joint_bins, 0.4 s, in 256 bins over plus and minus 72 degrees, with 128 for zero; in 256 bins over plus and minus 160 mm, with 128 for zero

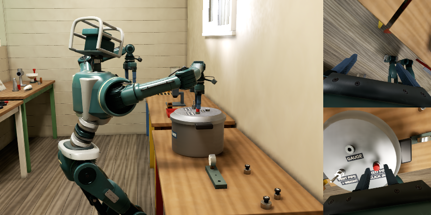R joints 109 35 -99 84 -75 94 -107, 515 -181 269, 0 0 -100, -42 -91 0, 38. L joints 152 69 -133 92 110 -106 18, 401 440 350, 0 0 -100, 0 -100 0, 110. Torso joints 331. Base. Camera -506 -1622 629, 47 86 -20, 87 -49 -1

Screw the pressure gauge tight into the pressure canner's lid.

132 147 130 138 128 135 120 176 128 128 128 128 128 128 128 255 128 128 128 128
